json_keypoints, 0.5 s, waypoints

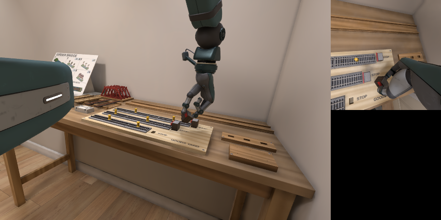R 386 389 87, -55 -13 -82, 79 23 -57, 10, tips 15 30 125, 15 66 126, 6 45 63. Base. Camera 280 -81 226, 6 96 -27, 100 -4 8
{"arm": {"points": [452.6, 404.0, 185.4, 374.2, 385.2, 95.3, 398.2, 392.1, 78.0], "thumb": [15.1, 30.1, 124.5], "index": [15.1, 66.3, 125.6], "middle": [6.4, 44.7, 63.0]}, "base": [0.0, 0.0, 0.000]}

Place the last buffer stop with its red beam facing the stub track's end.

{"arm": {"points": [392.7, 381.4, 178.2, 305.8, 377.5, 94.9, 320.7, 375.4, 81.8], "thumb": [16.0, 37.6, 122.3], "index": [16.2, 57.7, 123.6], "middle": [6.4, 44.8, 63.0]}, "base": [0.1, 0.0, 0.000]}
